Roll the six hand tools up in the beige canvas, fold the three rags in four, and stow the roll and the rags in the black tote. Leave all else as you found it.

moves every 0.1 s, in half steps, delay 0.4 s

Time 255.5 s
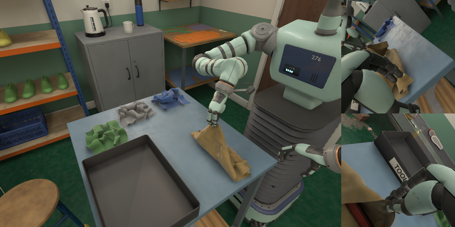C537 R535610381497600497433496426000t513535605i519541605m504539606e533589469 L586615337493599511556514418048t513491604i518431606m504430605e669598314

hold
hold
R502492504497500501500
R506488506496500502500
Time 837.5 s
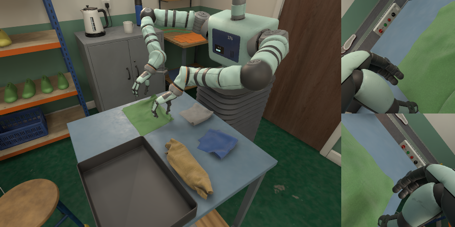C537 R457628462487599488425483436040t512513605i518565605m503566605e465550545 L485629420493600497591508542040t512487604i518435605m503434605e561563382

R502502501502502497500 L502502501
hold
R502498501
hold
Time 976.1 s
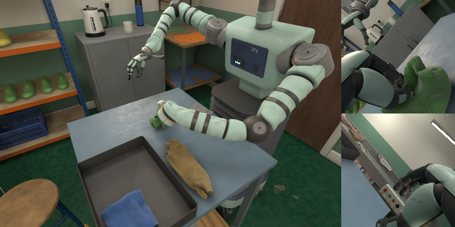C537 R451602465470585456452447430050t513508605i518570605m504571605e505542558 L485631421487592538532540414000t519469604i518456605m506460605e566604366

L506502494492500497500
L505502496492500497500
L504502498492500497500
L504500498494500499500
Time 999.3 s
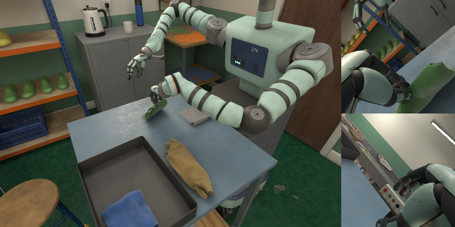C537 R451602465470585456452447430050t513508605i518570605m504571605e505542558 L479618428484597518568524431000t514468605i518456606m505459604e561591363

L502488497501498503500
L500478496
L499468494502496504500
L496460491504492505500
L496456491505492503500
L497456489503492502500
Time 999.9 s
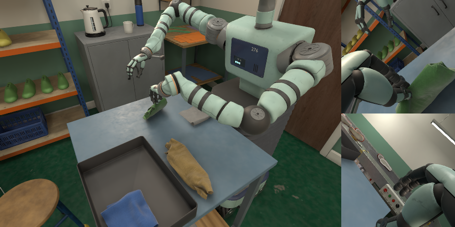C537 R451602465470585456452447430050t513508605i518570605m504571605e505542558 L479617427483597518568525431000t514468605i518456606m505459604e561591362

L497460489502490504500
L497464486504490505500
L498468480504488505500
L501472475501484506500
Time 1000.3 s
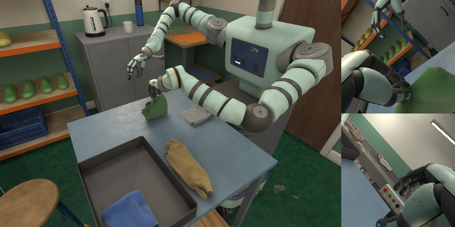C537 R451602465470585456452447430050t513508605i518570605m504571605e505542558 L477608426479596520571528435000t514468605i518456606m505459604e561588361

L502476471501482506500
L503480469503482507500
L503482469501482506500
L501484468502480504500
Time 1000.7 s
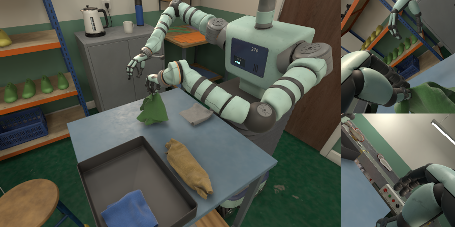C537 R451602465470585456452447430050t513508605i518570605m504571605e505542558 L476601422475595519575532443000t514468605i518456606m505459604e561585358

L501484468502480504500
L501482468501480506500
L503482469501482506500
L503484469501482506500
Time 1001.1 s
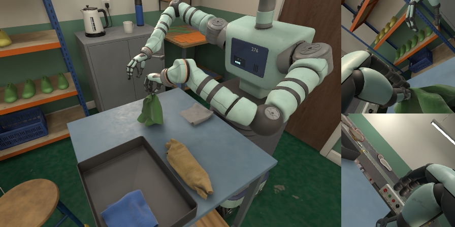C537 R451602465470585456452447430050t513508605i518570605m504571605e505542558 L476597415468593517581536454000t514468605i518456606m505459604e564584354

L503482469501480506500
L501482468503480507500
L501484468501482506500
L503484469501482506500
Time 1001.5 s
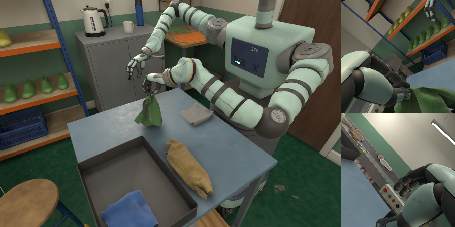C537 R451602465470585456452447430050t513508605i518570605m504571605e505542558 L475594408463592513586539467000t514468605i518456606m505459604e567585352

L501484468501480506500
L500484467501480506500
L499486464501480506500
L498490466501482506500
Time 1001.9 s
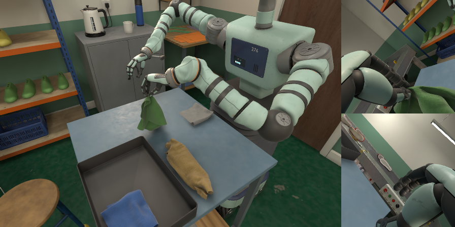C537 R451602465470585456452447430050t513508605i518570605m504571605e505542558 L475591401457590508588544481000t514468605i518456606m505459604e570586350

L499494478501490503500
hold
hold
L502496501
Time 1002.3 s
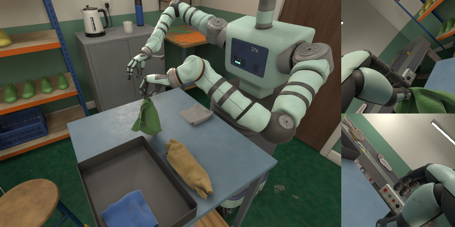C537 R451602465470585456452447430050t513508605i518570605m504571605e505542558 L474588393453588503588547494000t514468605i518456606m505459604e571587349

hold
L501496494499496502500
L496498476501490503500
L491498461500484504500
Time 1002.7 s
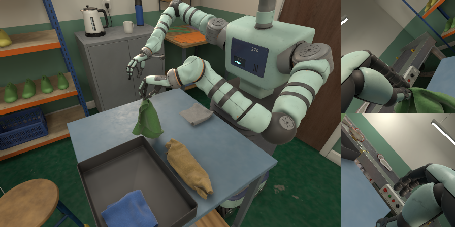C537 R451602465470585456452447430050t513508605i518570605m504571605e505542558 L474588391452588502588548497000t514468605i518456606m505459604e572587349

L489498453499480506500
L489498453499480506500
L488498455499480506500
L488498455499480506500
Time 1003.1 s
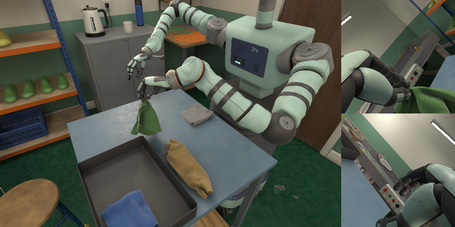C537 R451602465470585456452447430050t513508605i518570605m504571605e505542558 L472588388451587499587549501000t514468605i518456606m505459604e572588349

L486498454500480504500
L486498454500480504500
L488500455499482506500
L488500455499482506500
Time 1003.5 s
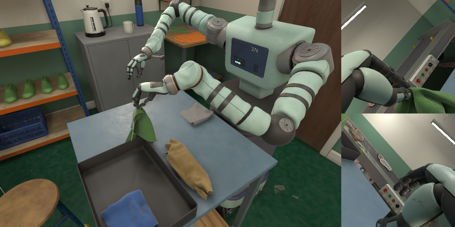C537 R451602465470585456452447430050t513508605i518570605m504571605e505542558 L468589376448585490583553515000t514468605i518456606m505459604e572590350

L488500455499480506500
L487502457499482506500e490496505
L484504462497484505500
L482508465497488505500
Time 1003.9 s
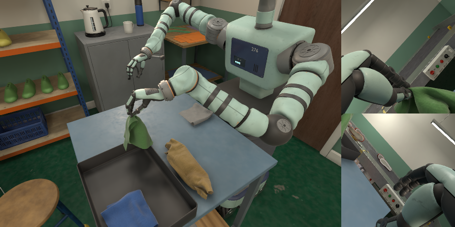C537 R451602465470585456452447430050t513508605i518570605m504571605e505542558 L465589367447583483579556525000t514468605i518456606m505459604e571590351

L479512470499492506500
L476514473497492505500
L475516475498494503500
L474518477498496503500
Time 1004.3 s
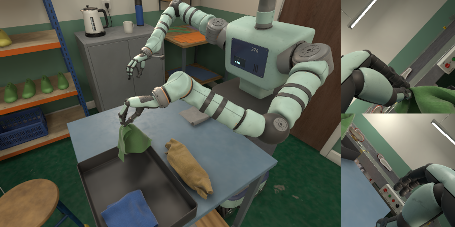C537 R451602465470585456452447430050t513508605i518570605m504571605e505542558 L461590357447581475573559534000t514468605i518457606m505459604e570590352

L474520477497494505500
L474520477499494506500
L474520477499496506500
L476518478497496505500
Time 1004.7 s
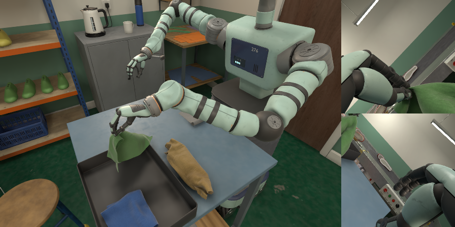C537 R451602465470585456452447430050t513508605i518570605m504571605e505542558 L455595351446579471570561537000t514468605i518457606m505459604e567590355

L476518478498496503500
L478516479498496503500
L485512483498496503500
L490506489
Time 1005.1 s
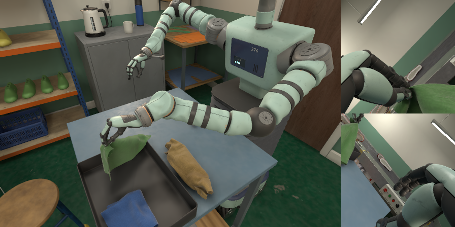C537 R451602465470585456452447430050t513508605i518570605m504571605e505542558 L448600346444576468566565539000t514468605i518457606m505459604e563590359

L498500496
hold
hold
hold
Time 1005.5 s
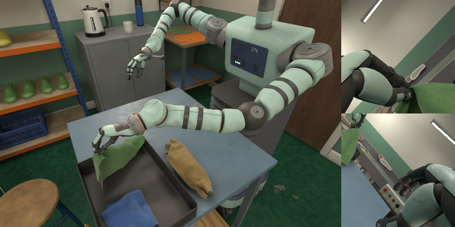C537 R451602465470585456452447430050t513508605i518570605m504571605e505542558 L443604342444575465564566539000t514468605i518457606m505459604e558588364

hold
hold
hold
hold
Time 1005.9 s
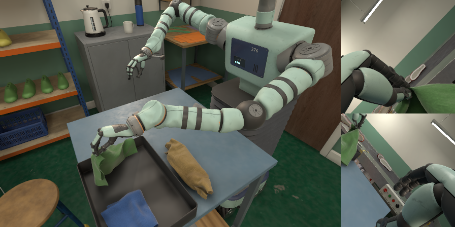C537 R451602465470585456452447430050t513508605i518570605m504571605e505542558 L443604342443575465563567539000t514468605i518457606m505459604e558588365

hold
hold
hold
hold
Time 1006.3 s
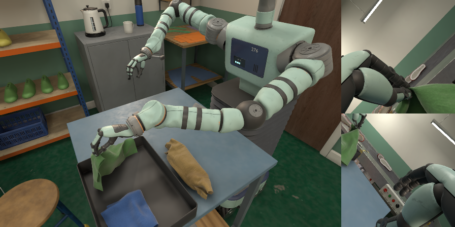C537 R451602465470585456452447430050t513508605i518570605m504571605e505542558 L443604342443575465563567539000t514468605i518457606m505459604e558588365

hold
hold
hold
hold
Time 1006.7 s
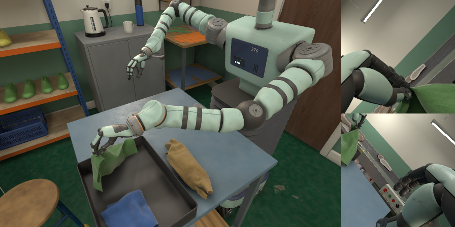C537 R451602465470585456452447430050t513508605i518570605m504571605e505542558 L443604342443575465563567539000t514468605i518457606m505459604e558588365

hold
hold
hold
hold
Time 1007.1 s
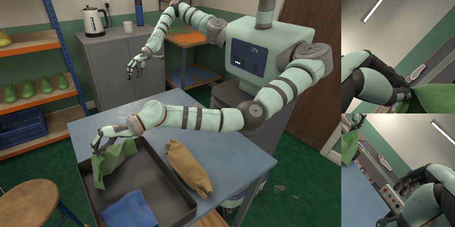C537 R451602465470585456452447430050t513508605i518570605m504571605e505542558 L443604342443575465563567539000t514468605i518457606m505459604e558588365

hold
Re498510503
hold
Re497510501
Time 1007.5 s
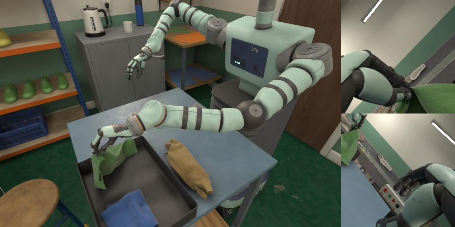C537 R451602465470585456452447430050t513508605i518570605m504571605e505542558 L443604342443575465563567539000t514468605i518457606m505459604e558588365

Re498516503
hold
Re500514504
Re500518504
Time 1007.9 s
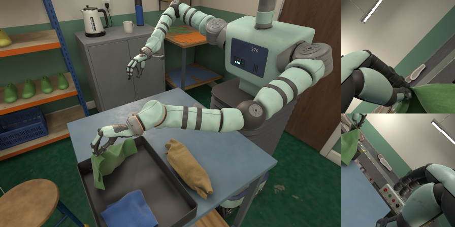C537 R451602465470585456452447430050t513508605i518570605m504571605e506544559 L443604342443575465563567539000t514468605i518457606m505459604e558588365

Re500518504
Re500520507
Re500524507
hold
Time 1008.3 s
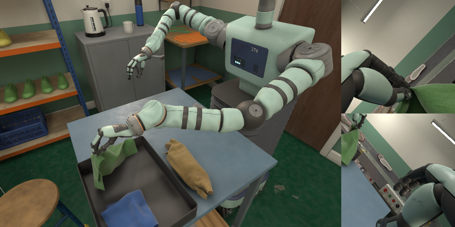C537 R451602465470585456452447430050t513508605i518570605m504571605e506546560 L443604342443575465563567539000t514468605i518457606m505459604e558588365

R503498502e501516506 L504496500
R501496506e502512504 L506486506
R501498510e502506504 L509478515e501494494
R499498513e504502505 L514468523
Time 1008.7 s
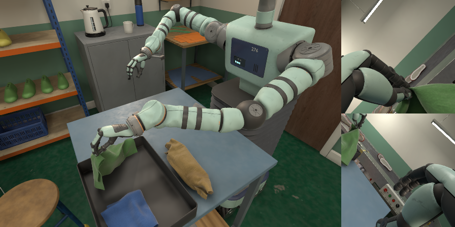C537 R451602465470585456452447430050t513508605i518570605m504571605e506549561 L443604342443575465563567539000t514468605i518457606m505459604e558587365

R498498518500502500500e506502506 L515460528
R498498522 L514460530501500498500
R496498521 L514458530
R496498521500502500500 L516456531501500498500
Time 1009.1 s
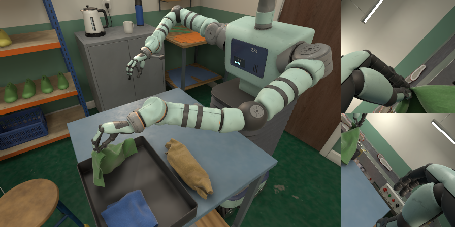C537 R451602466470585456452447430050t513508605i518570605m504571605e507551562 L444601344443575465563567539000t514468605i518457606m505459604e558588363

R496498521 L516456531
R499498521 L515458533
R499498521500502500500 L515458533501500498500
R496498521 L515458533
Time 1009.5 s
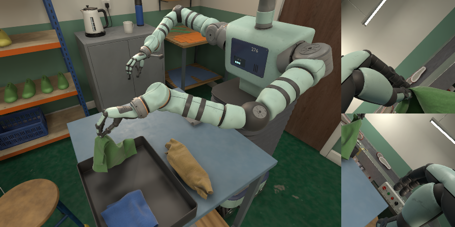C537 R449602470470585456452447430050t513508605i518570605m504571605e509551564 L447593351444575465564566540000t514468605i518457606m505459604e559587362

R496498521499504502500 L515460533501500498500
R498498522 L513462536501500498500
R497498524502502501500 L511462540504500498500
R497498524502504501500 L511464540e482484517
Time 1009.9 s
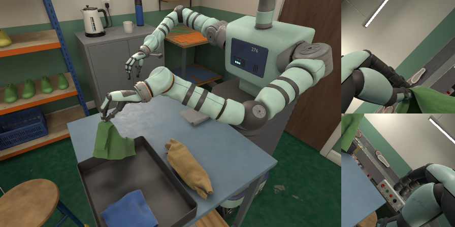C537 R448603474470585457450447431050t513508605i518570605m504571605e511551565 L449584358445576466565565540000t514468605i518457606m505459604e558587363

R497496524500504500500 L510468541502500497500e484484518
R497498524500504500500 L510468541e482486522
R495498523500504500500 L510468541502500497500
R495498523500504500500 L508468543502500497500
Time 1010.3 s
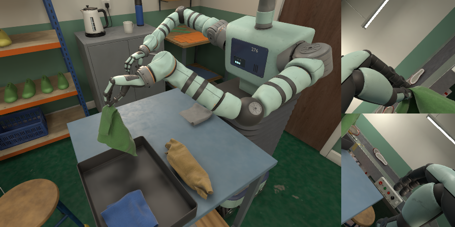C537 R446604479468585458449447432050t513508605i518570605m504571605e513553567 L451576367446578467566563541000t514468605i518457606m505459604e556585366

R497498524500504500500 L510470544502500497500
R496498521500504500500 L510476544502498497500e484476518
R497498517502504501500 L507480545e486472515
R499498513 L506486544502500497500e485484524
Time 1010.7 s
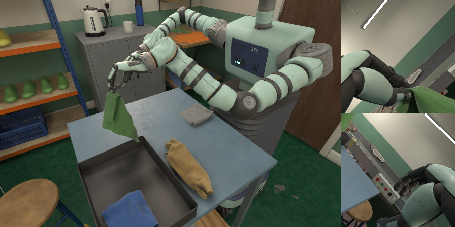C537 R444604484467585458447447434050t513508605i518570605m504571605e516553569 L453570376448580468568561542000t514468605i518457606m505459604e553583370

R500498512500502500500 L505492548e485492531
R498498511500504500500 L504498550502500497500
R499498509 L503500552502500497500
R500498507499502502500 L505502553502500497500
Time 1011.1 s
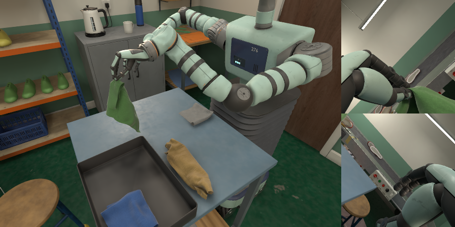C537 R442605489466585460445447435050t513508605i518570605m504571605e517554570 L454565386450581469568559543000t514468605i518457606m505459604e549579374

R499498509499502502500 L504502550502500497500
R499498509500504500500 L504502550502500497500
R499498506 L504502550504500498500
R499498506500502500500 L504504550e490488531
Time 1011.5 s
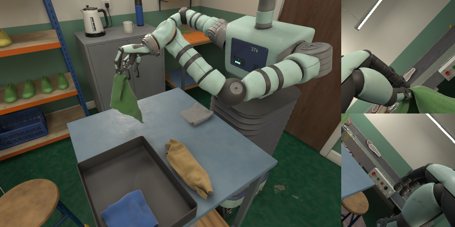C537 R441605491465585460444447436050t513508605i518570605m504571605e518555571 L454566398453583470570556544000t514468605i518457606m505459604e546578382

R499498509500502500500 L503504552502502497500e491480525
R499498509500502500500 L503502552e491474525
R500498507500502500500 L506500551502500497500e491472525
R500498507500504500500 L505502545e492472524
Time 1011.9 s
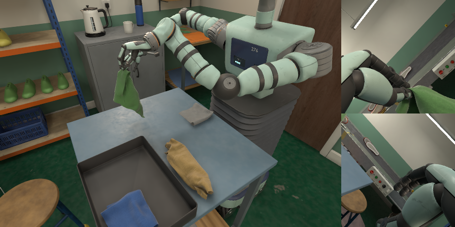C537 R440606492464585461443447437050t513508605i518570605m504571605e519556571 L454567409455584472571554545000t514468605i518457606m505459604e544578390

R501498506 L504502538504500498500e494476520
R502496504 L505500527e495480516
R502496501 L504498517e496486510
R502496501
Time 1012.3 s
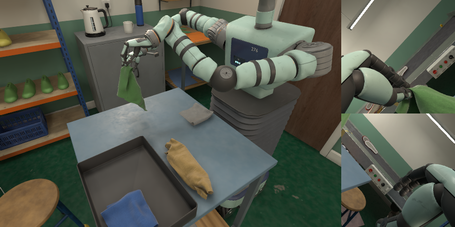C537 R439607494464585461442447438050t513508605i518570605m504571605e519556572 L454569421457586473573551546000t514468605i518457606m505459604e542573396

hold
hold
hold
hold
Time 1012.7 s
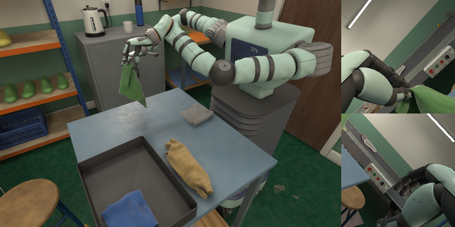C537 R438607495463585462441447439050t513508605i518570605m504571605e519557572 L454569426457586474573550546000t514468605i518457606m505459604e541569399

hold
hold
hold
hold
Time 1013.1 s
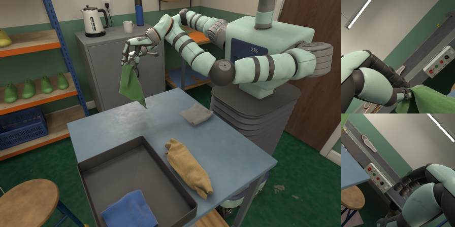C537 R438607495463585462441447439050t513508605i518570605m504571605e519557572 L454569426457587474573550546000t514468605i518457606m505459604e541569399

hold
hold
hold
hold
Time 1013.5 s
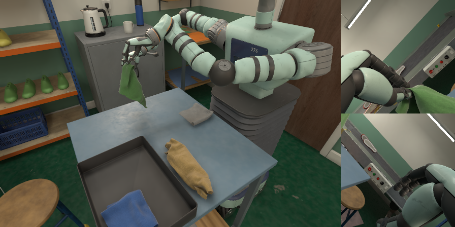C537 R438607495463585462441447439050t513508605i518570605m504571605e519557572 L454569426457587474573550546000t514468605i518457606m505459604e541569399

hold
hold
hold
hold
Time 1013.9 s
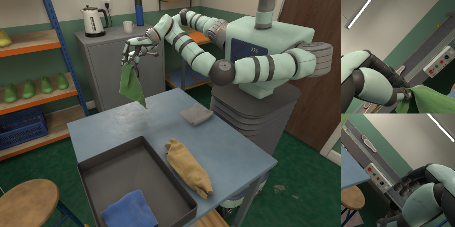C537 R438607495463585462441447439050t513508605i518570605m504571605e519557572 L454569426457587474573550546000t514468605i518457606m505459604e541569399

hold
B498497500
B490490500
B481481500
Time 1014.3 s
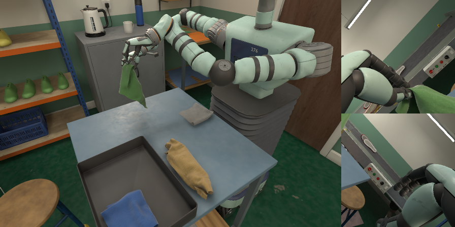C537 R438607495463585462441447439050t513508605i518570605m504571605e519557572 L454569426457587474573550546000t514468605i518457606m505459604e541569399

B478477499
B483482499
B493491500
L499504478501500498500 B499488500
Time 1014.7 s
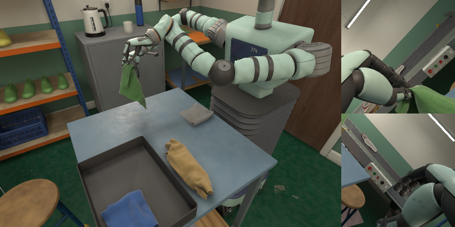C537 R439607498464585462441448439050t513508605i518570605m504571605e520557574 L455570428458587474573550547000t514468605i518457606m505459604e542569402

B500475500
L496500500 B499461500
B498452500
B497449500
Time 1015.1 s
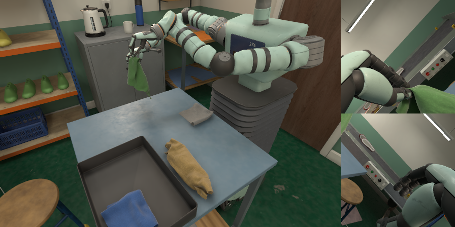C537 R441607510463584461441446440050t513508605i518570605m504571605e522557584 L457568441457586473573551546000t514468605i518457606m505459604e544569411

B497454500
R506492490502500501500 B498465500
B499480500
hold
